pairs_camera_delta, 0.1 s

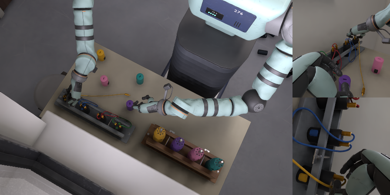R -334 5 1270, -71 34 62, 17 93 -33, 8, tips 15 25 91, 15 54 91, 5 37 62. L -27 9 1251, -38 -38 84, 85 -50 16, 8, tips 15 -25 90, 15 -54 91, 5 -36 62. Base. Camera 1312, 2 -28 -96

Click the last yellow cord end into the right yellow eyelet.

R: position x=+9 y=-5 z=-20 rotation rx=-0.8 ry=+0.9 rz=-0.6 grip=-1 thumb thumb_x=+0 thumb_y=-1 thumb_z=+0 index index_x=+0 index_y=+0 index_z=+0 middle middle_x=+0 middle_y=+0 middle_z=+0 | L: position x=+0 y=+0 z=+0 rotation rx=+0.0 ry=-0.1 rz=+0.0 grip=+1 thumb thumb_x=+0 thumb_y=+0 thumb_z=+0 index index_x=+0 index_y=+0 index_z=+0 middle middle_x=+0 middle_y=+0 middle_z=+0 | base forward=+0 left=+0 turn_left=+0.0
